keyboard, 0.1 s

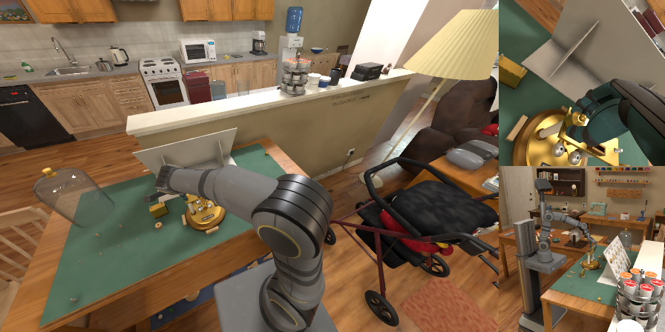R -231 493 373, -1 100 -3, -25 2 97, 15, tips 12 25 104, 21 53 106, 5 53 105. Base. Camera 659, 0 68 73, 100 0 0

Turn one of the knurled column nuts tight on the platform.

> e11 x14
